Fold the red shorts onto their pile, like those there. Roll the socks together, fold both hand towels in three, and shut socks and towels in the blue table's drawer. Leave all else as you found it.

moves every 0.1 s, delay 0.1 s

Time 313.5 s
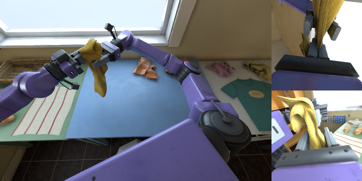C557 R447575327433500426426500567047e557592329 L454562333567493574426500567008e367570225 E476557

hold
R501500499500500500488
hold
R501500499500500500489
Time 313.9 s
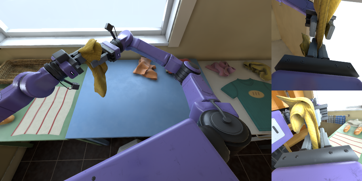C557 R448575327433500426426500567023e557592329 L454562333567493574426500567008e367570225 E476557

hold
R501499499500500500494
R501500499500500500494
R501500499500500500495
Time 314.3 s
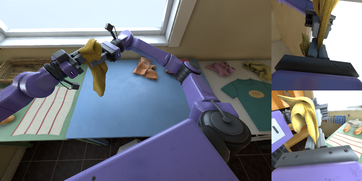C557 R448575326433500426426500567009e557592329 L454562333567493574426500567008e367570225 E476557

R500500499500500500495 Le500508501
R500500499500500501495
hold
hold
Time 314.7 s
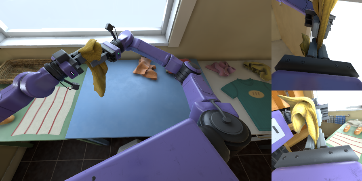C557 R448575326433500426426500567009e557592329 L454562333567493574426500567008e367571226 E476557

R500499500500500500500
hold
hold
hold
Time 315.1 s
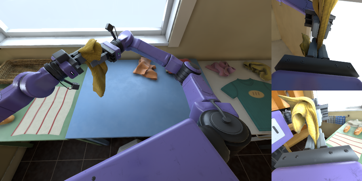C557 R448575326433500426426500567009e557592329 L454562333567493574426500567008e367570225 E476557

hold
hold
L500500500500500500508
hold
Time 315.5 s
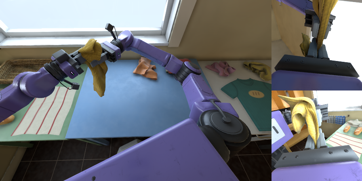C557 R448575326433500426426500567009e557592329 L454562333567493574426500567008e367570225 E476557

hold
hold
hold
hold
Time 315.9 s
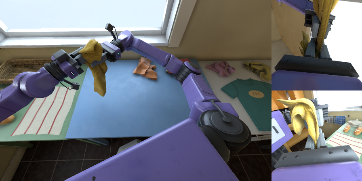C557 R448575326433500426426500567009e557592329 L454562333567493574426500567016e367571226 E476557

hold
R500502500
R500503500
R500506500
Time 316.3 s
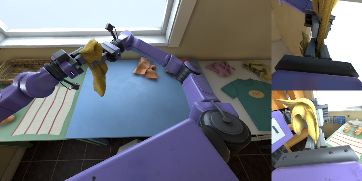C557 R448575326433500426426500567009e557592329 L454562333567493574426500567016e367571226 E476557

R501507500
R501509500
R501510499
R500511499
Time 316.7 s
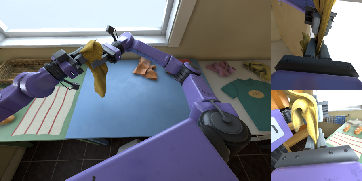C557 R448577326433500426426500567009e557593328 L454562333567493574426500567016e367571226 E476557

R500512499
R500512500
R500512500
R500511500
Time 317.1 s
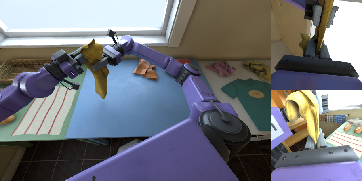C557 R448582326433500426426500567009e558595328 L454562333567493574426500567016e367571226 E476557

R500510500
R500508500
R500506500
hold
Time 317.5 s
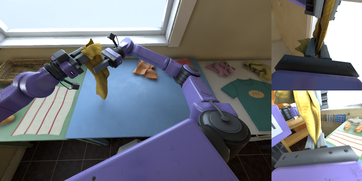C557 R448584326433500426426500567009e558596327 L454562333567493574426500567016e367571226 E476557

hold
hold
hold
hold
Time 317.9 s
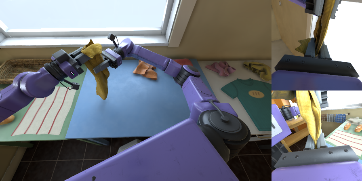C557 R448585326433500426426500567009e558596327 L454562333567493574426500567016e367571226 E476557

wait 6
R500501500
R500503500
R500505500
R500506500
R500507500
R500507500
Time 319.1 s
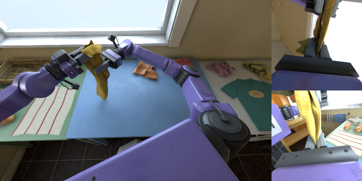C557 R448586326433500426426500567009e558597327 L454562333567493574426500567016e367571226 E476557

R500506499
R500505499
hold
hold
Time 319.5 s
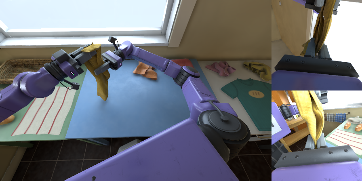C557 R448588326433500426426500567009e558597327 L454562333567493574426500567016e367571225 E476557

hold
L500500500500500500484
hold
hold
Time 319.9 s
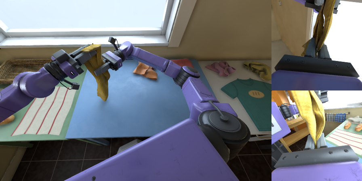C557 R448588326433500426426500567009e558598327 L454562333567493574426500567008e367571226 E476557

hold
hold
hold
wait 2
R500500500500500500521
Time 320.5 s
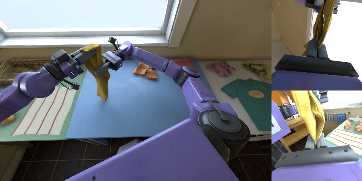C557 R448588326433500426426500567009e558598327 L454562333567493574426500567008e367571226 E476557

hold
hold
hold
R500500500500500500530
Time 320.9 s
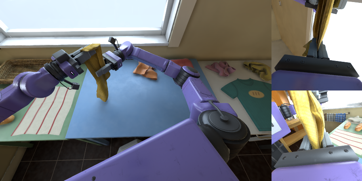C557 R448588326433500426426500567030e558598327 L454562333567493574426500567008e367571226 E476557

hold
hold
hold
R503500502
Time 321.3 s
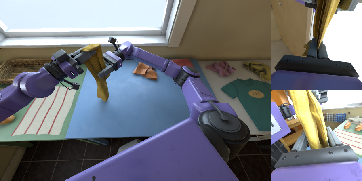C557 R448588326433500426426500567060e558598327 L454562333567493574426500567008e367571226 E476557

R507500507
R513499514500500500503
R520499521
R525499527
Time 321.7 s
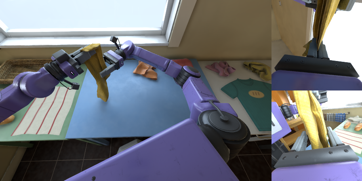C557 R450588329433500426426500567063e559597327 L454562333567493574426500567008e367571226 E476557

R528499531
R528498532500500500505
R527498530
R525498528
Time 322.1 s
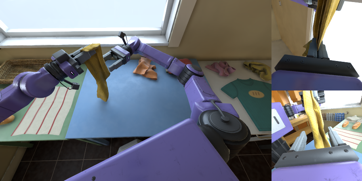C557 R460588339433500426426500567068e562594327 L454562333567493574426500567008e367571226 E476557

R523498525
R521494522500500500509
R518488520
R516480518500500500506
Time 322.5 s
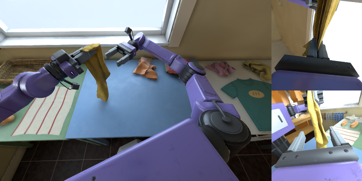C557 R467587347433500426426500567077e562592328 L454562333567493574426500567008e367571225 E476557

R515470516
R513464514500500500504
R511460511
R508462508500500500503
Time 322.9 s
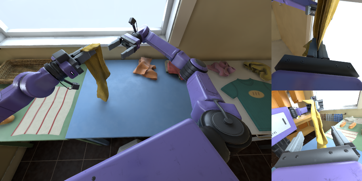C557 R471576352433500426426500567087e562587329 L454562333567493574426500567008e367571226 E476557

R506468506
R503477504
R502487502
hold
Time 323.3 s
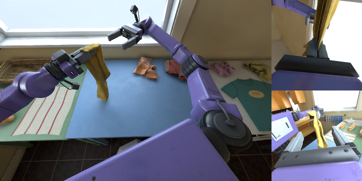C557 R473568354433500426426500567090e561583330 L454562333567493574426500567008e367571226 E476557

hold
hold
hold
Re499500500 L500499500505500505500e500506500
L500499500510499511500
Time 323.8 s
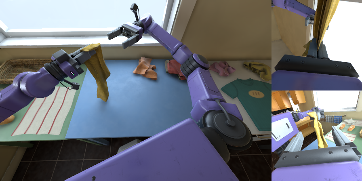C557 R473567354433500426426500567090e561583330 L454562333567493574426499567008e367571226 E476557

Re500500499 L500500500518498519500e500507500
Re500500499 L500500500523498526500e500507500
L500500499529497533500
L500499500533496537500
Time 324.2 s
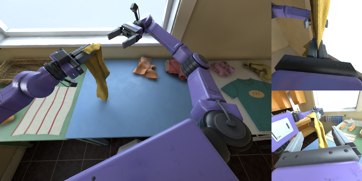C557 R473567354433500426426500567090e561582330 L454562333567493574429466561008e367573226 E476557

L500500500536496540500e500490499
L500500500537496541500
L500500500537496541500
L500500499537496541500
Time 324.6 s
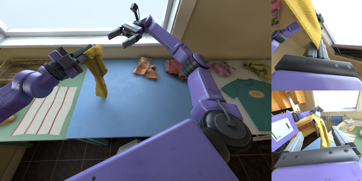C557 R473567354433500426426500567090e561582330 L454562333567493574449424539008e367571226 E476557

L499500500537496541500
L499499500537497541500
L500500500537497541500
L500500500537497541500
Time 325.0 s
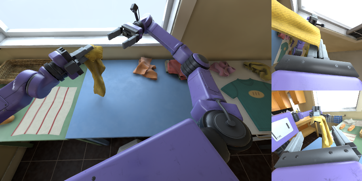C557 R473567354433500426426500567090e561582330 L454562334567493574494400496008e367571226 E476557

L500500499537496541500
L500500500537496541500
L500500499537496541500
L500500500537496541500
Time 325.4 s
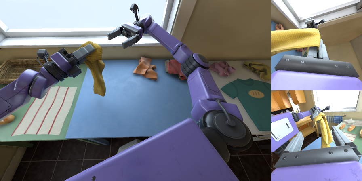C557 R473567354433500426426500567090e561582330 L454562333567493574533413462008e367571225 E476557

L500500500537496541500
L500500500537496541500
L500499500537497541500
L500499500537497541500
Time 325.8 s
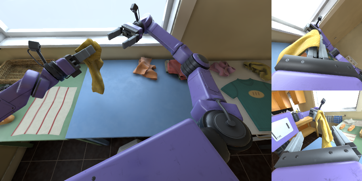C557 R473567354433500426426500567090e561582330 L454562333567494574568465436008e367572226 E476557

L500499500537497541500
L500500500537496541500
L500500500537496541500
L500500499537496541500
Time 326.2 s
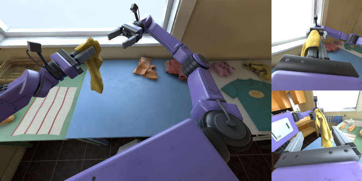C557 R473567354433500426426500567090e561582330 L454562333567494574573525436008e367572226 E476557

L500500499537496541500
L500500499537496541500
L500500500537497541500
L500500500537497541500
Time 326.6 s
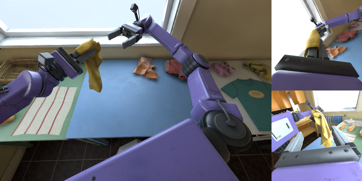C557 R473567354433500426426500567090e561582330 L454562333566493574552576461008e367572225 E476557

L500500500537497541500
L500500500537496541500
L500499500537496541500
L501499500537496541500
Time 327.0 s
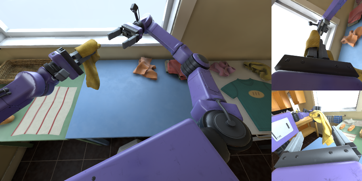C557 R473567354433500426426500567090e561582330 L454562333567493574511599499008e367572225 E476557

L501499500537496541500
L500500500537496541500
L500500500537496541500
L500500500537496541500
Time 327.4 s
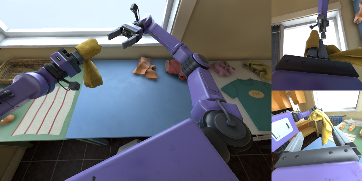C557 R473567354433500426426500567090e561582330 L454562333566493574472590533008e367572226 E476557

L500500499537496541500
L500500499537496541500
L500500499536497541500
L500500500536497541500
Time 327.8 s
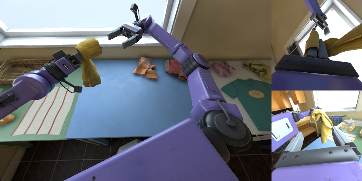C557 R473567354433500426426500567090e561582330 L454562333567493574435542563008e367572225 E476557

L500500500537496541500
L500500500537496541500
L500500500537496541500
L500499500537496541500
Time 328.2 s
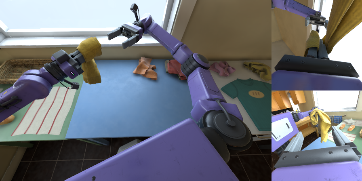C557 R473567354433500426426500567090e561582330 L454562333567493574426483565008e367572226 E476557

Re499500500 L500499500537496541500e500512501
L500500500537496541500
Re500500501 L499500500537496541500e500499500
L499500500537496541500
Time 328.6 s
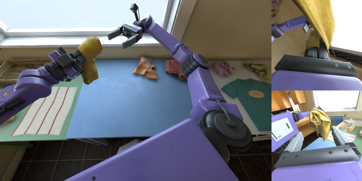C557 R473567354433500426426500567090e561583330 L454562333567493574444429544008e367574226 E476557

L500499500537496541500
L500500499537497541500
L500500500537497541500
L500500500537496541500
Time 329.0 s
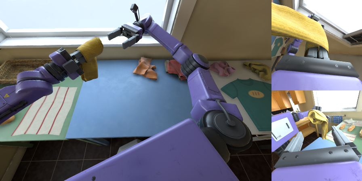C557 R473568354433500426426500567090e561583330 L454562333567493574477403511008e367572226 E476557

L500500500537496541500
L500500500537496541500
L500500500537496541500
L500500500537496541500
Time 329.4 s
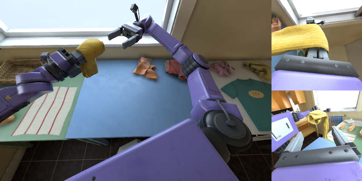C557 R473568354433500426426500567090e561583330 L454562333567493574528410467008e367572226 E476557

L500500499537496541500
L500499499537497541500
L500499499537497541500
L500500500537497541500
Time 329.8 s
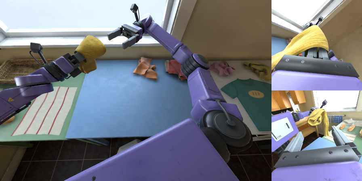C557 R473568354433500426426500567090e561583330 L454562333567493574559445442008e367572225 E476557

L500500500537496541500
L500500500537496541500
L500500500537496541500
L500500500537496541500
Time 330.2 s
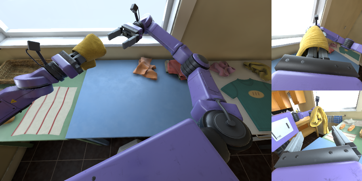C557 R473568354433500426426500567090e561583330 L454562333567494574574502433008e367572225 E476557

L500500500537497541500
L500500500537497540500
L500500500535497538500
L500500500532497535500
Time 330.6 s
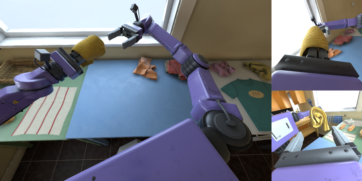C557 R473568354433500426426500567090e561583330 L454563333567493574560564452008e367572226 E476557

L500499500526497529500
L501499499520498523500
L501500499513499514500
hold
